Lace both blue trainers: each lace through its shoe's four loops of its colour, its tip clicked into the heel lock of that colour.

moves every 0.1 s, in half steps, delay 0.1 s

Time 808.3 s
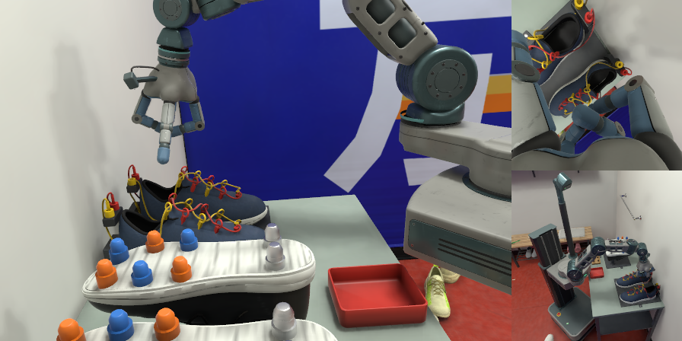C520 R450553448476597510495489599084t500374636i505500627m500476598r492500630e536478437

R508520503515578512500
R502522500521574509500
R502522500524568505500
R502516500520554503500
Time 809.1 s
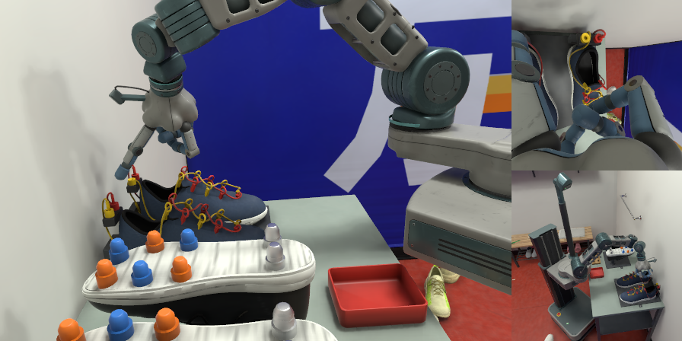C520 R452559450488589544572478565084t500374636i505500627m500476598r492500630e525482420

hold
Rt500517514i508500498m500510510r496500494
Rt500558531i516500498m500535524r489500496
Rt500599527m500538523
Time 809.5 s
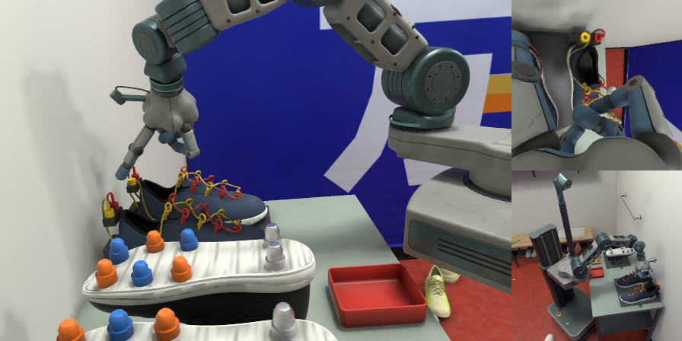C520 R453560450488589544573478565082t500377639i507500626m500478600r492500629e525482420

Rt500602507i509500499m500530516r494500498
Rt500566494i504500499m500515506r497500498
Rt500531491m500506501r496500499
Rt500512495i500500499m500506501r497500499
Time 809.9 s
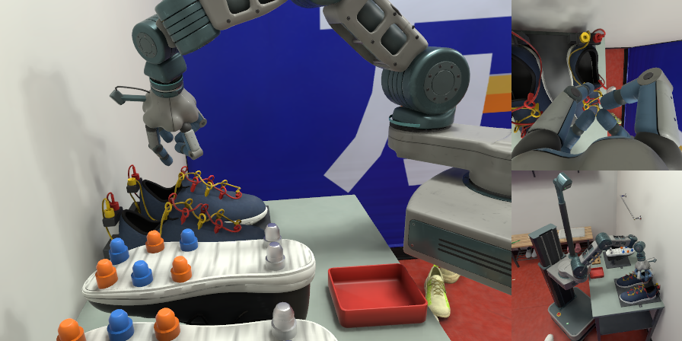C520 R453560450488589544573478565008t500488663i521500625m500514623r482500625e525482420

Ri499500500m500505501r498500500
hold
Rt500492501m500495502
Rm500495502
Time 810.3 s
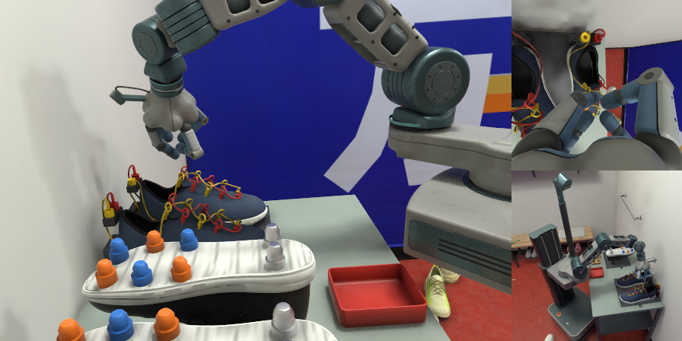C520 R453560450488589544573478565002t500499658i520500624m500520624r480500624e525482420

Rt500491500m500495502
Rt500474508i501500500m500495502
Rt500473508m500495501
Rt500473507m500495501
